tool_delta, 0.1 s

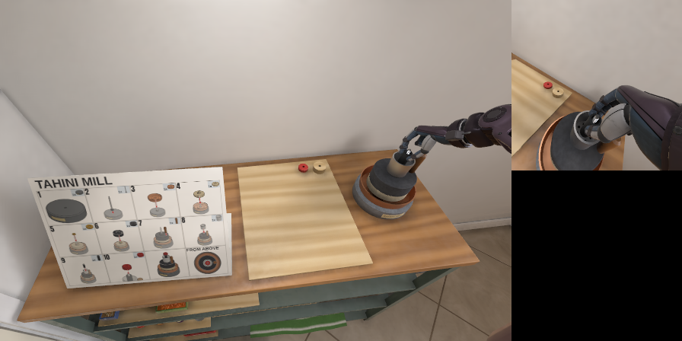R 411 461 470, -29 96 -4, -15 -1 99, 15, tips 12 25 105, 20 51 106, 6 54 106, -9 36 47, -18 35 43. Base. Camera 664, 0 75 67, 100 0 0

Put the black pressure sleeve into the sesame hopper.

R499500505500500500486t500501500m500500500r500500500l500500500 B500500500
